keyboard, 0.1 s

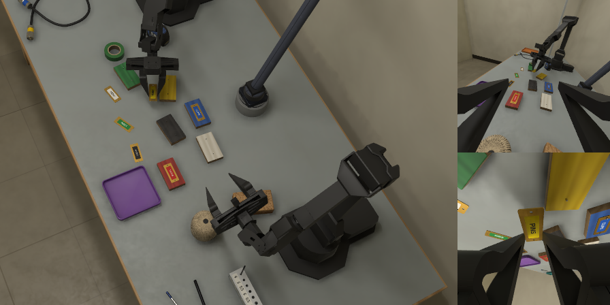R -56 1542 998, 5 84 -55, 100 -1 6, 23. L 132 1394 640, -51 16 84, 83 -16 54, 66. Camera 1603, 10 88 46, 99 -11 0

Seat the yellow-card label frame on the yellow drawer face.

R> d9 f2 w9 x2
